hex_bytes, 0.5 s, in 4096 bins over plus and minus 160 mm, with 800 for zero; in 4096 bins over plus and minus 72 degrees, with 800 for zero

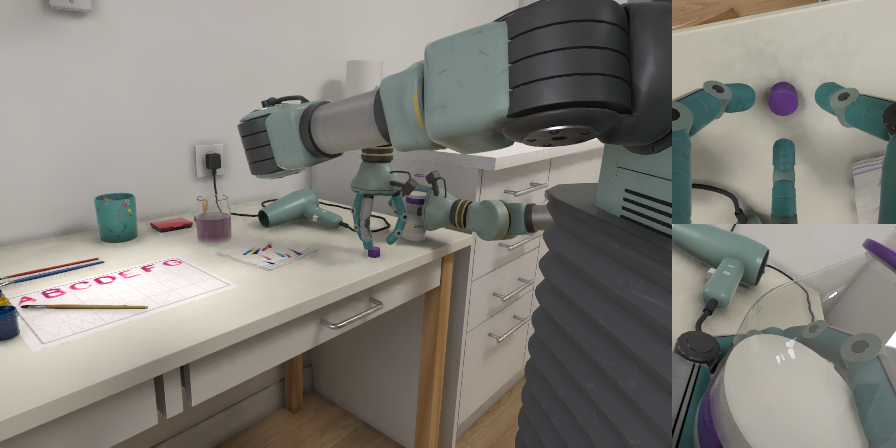R 135 239 1048, -78 1 62, 62 0 78, 0, tips 0 -6 141, 5 2 141, -4 3 140. L 78 272 883, 0 100 -1, -41 0 -91, 47, tips 0 33 146, 27 -16 146, -27 -15 146. Camera 309, 0 27 96, 100 -1 0

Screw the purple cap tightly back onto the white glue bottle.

800800800800800800AC58008008008008008008008008008107FD8B5800800800B378007E48058027FF80A800803809
